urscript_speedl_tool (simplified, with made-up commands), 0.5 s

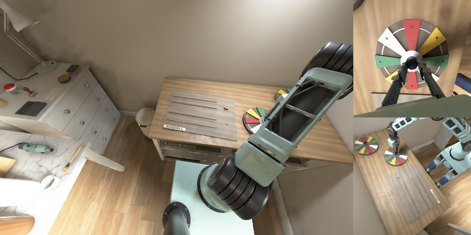R 604 650 407, 0 100 0, 11 0 -99, 32. Base. Camera 1505, 0 84 54, 100 0 0

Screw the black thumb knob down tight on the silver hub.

speedl(in_tool([-0.007, -0.002, 0.000, 0.00, -0.03, 2.15]), a=5)
rq_move(255)
set_base([0.000, 0.000, 0.000])
